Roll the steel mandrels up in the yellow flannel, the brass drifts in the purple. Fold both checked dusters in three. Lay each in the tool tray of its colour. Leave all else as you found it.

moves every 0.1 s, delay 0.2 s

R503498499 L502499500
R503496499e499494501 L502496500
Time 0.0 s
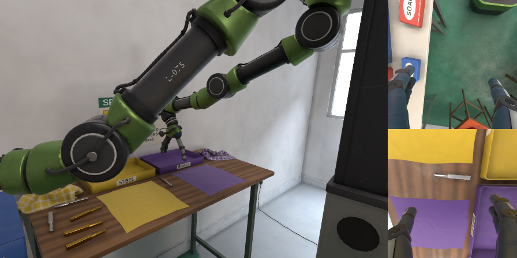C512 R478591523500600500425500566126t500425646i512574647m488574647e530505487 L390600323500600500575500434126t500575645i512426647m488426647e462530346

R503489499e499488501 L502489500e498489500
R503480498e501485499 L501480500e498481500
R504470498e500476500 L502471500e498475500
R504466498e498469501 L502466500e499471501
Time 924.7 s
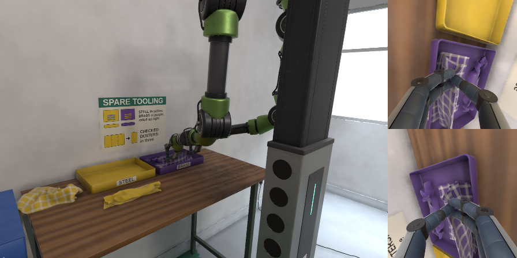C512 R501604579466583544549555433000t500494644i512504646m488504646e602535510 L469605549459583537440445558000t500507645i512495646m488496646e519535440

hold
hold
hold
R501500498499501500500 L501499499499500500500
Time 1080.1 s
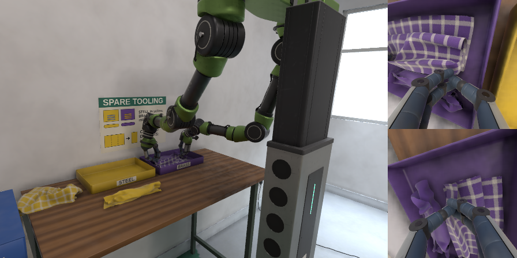C512 R486615594480597516556525421000t500497644i512499646m488505647e580558524 L447616566527593524428536441000t500502644i512494648m488501646e488538490

R501507500496500496500 L501506500497500503500
R501504500495500496500 L501505500497500503500
R501503499495500495500 L502505500498500503500
R501503499495500495500 L502504499498500503500
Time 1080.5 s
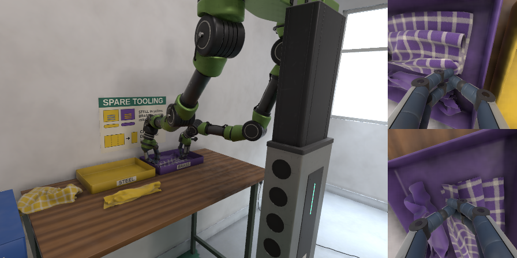C512 R486618594485598511557518420000t500497644i512499646m488505647e577557527 L447618567523595521427531439000t500502644i512494648m488501646e488536493

R501502498496500496500 L501504499498500502500
R501501499497500497500
R501500498498500498500 L501503499499500501500
hold
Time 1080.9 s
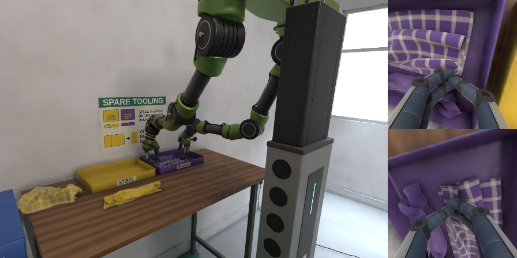C512 R486618594489599507558512419000t500497644i512499646m488505647e574555528 L447619567521596519426528439000t500502644i512494648m488501646e488535494

R501499499499500499500
R500499499
hold
hold
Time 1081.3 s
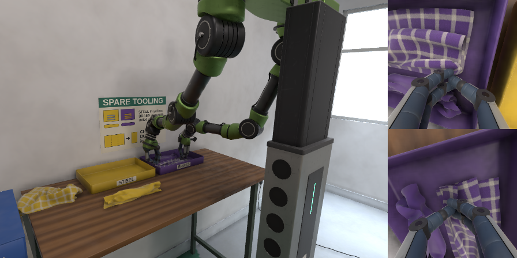C512 R486618594490599505558510419000t500497644i512499646m488505647e574555529 L447619567520596518426527439000t500502644i512494648m488501646e489535495

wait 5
R502497498 L503498496501500498500
R504494496 L505493494502500497500
R507489492 L509487491503500496500
R510486489 L512481489504500496500
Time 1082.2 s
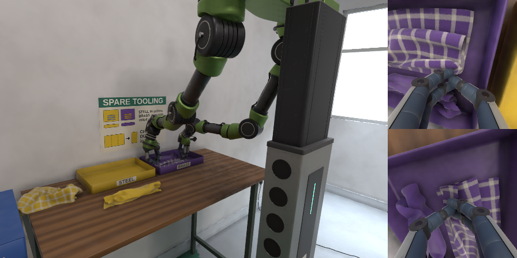C512 R487618594490599505558510419000t500497644i512499646m488505647e574555529 L448619567521596519426528439000t500502644i512494648m488501646e489536493

R512485487 L514479486505500495500
R512484487 L515478483505500495500
R513485487 L515478482504500496500
R512484487 L515478482
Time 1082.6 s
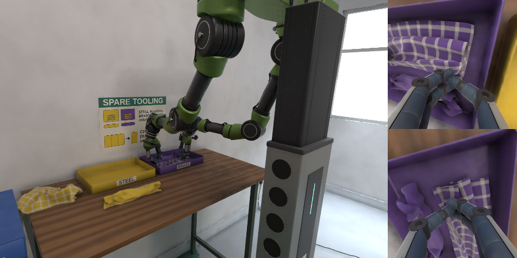C512 R489614591490599505558510419000t500497644i512499646m488505647e578557526 L451613564525594523427533440000t500502644i512494648m488501646e492543485

R512484487 L515477483501500498500
R512482487499500499500 L516477483
R513483486 L516477483
R513485486498500498500 L516479482
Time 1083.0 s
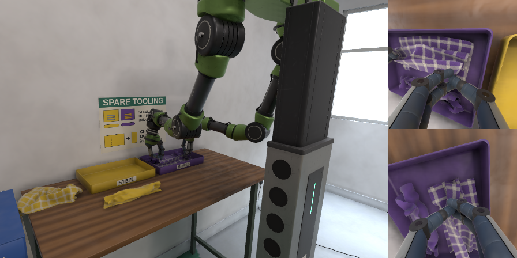C512 R493609587490599505558510419000t500497644i512499646m488505647e582558523 L455606558527593525428537441000t500502644i512494648m488501646e496548478

R513489486497500498500 L516484481
R513493486497500497500 L517489481
R513497486496500497500 L517494482
R512499487496500496500 L516497483
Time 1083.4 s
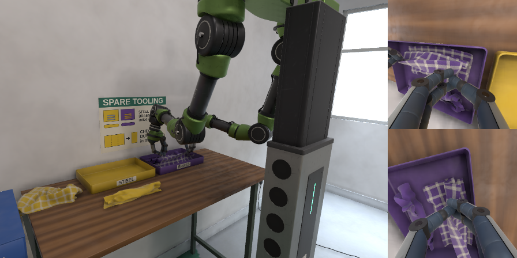C512 R497605582492600503558507419000t500497644i512499646m488505647e585559521 L461600552528593525429537441000t500502644i512494648m488501646e500552473

R510500490496500496500 L513498486
R508500492497500496500 L510500489
L506499493
hold
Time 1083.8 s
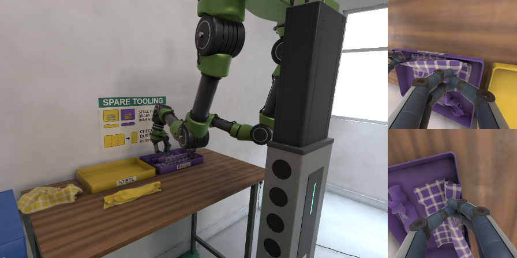C512 R500605578496600499558502419000t500497644i512499646m488505647e586560520 L465599547528593525429537441000t500502644i512494648m488501646e503554468

hold
hold
hold
hold
hold
